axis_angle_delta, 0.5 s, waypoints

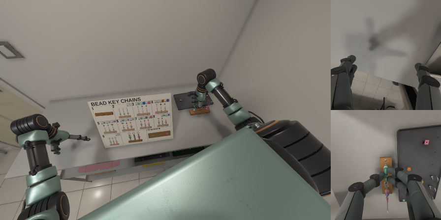R 444 -425 892, 0 0 -100, 96 -29 0, 3, tips 0 -10 145, 12 10 147, -12 9 147. L 522 340 876, 0 0 -100, 0 -100 0, 126, tips 0 75 145, 12 -74 147, -12 -74 147. Base. Camera 119 -33 1486, 52 -26 -81, -44 -90 0

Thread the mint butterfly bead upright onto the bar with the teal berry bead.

right position: 0.0 0.0 -1.2; rotation: -0.58 -0.79 0.22 0.2; gripper: 0.1; thumb: 0.0 0.5 -0.2; index: 0.0 -0.3 -0.2; middle: 0.0 -0.3 -0.1
left position: 0.0 0.0 0.0; rotation: -0.42 -0.91 0.01 0.1
base: 0.0 0.0 0.0
